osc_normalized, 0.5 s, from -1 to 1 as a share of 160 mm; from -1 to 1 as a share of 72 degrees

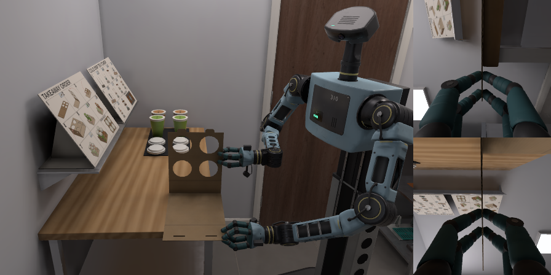R 464 -168 171, 96 -28 0, 28 96 -2, 0, tips 18 -5 130, 19 6 131, -19 6 130, -19 -5 130. L 537 98 1, 96 -26 0, 0 0 -100, 0, tips 19 5 130, 19 -6 131, -19 -5 131, -19 6 130. Base. Camera 887 924 717, -29 -88 -37, -95 31 2

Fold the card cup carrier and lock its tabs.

[0.064, 0.228, -0.070, -0.272, 0.072, 0.002, 1.00, -0.001, -0.007, 0.007, 0.000, 0.000, 0.000, 0.000, 0.000, 0.000, 0.000, 0.000, 0.000, -0.001, 0.001, 0.008, 0.023, -0.010, -0.006, 1.00, 0.000, 0.000, 0.000, 0.000, 0.000, 0.000, 0.000, 0.000, 0.000, 0.000, 0.000, 0.000, 0.000, 0.000, 0.000]
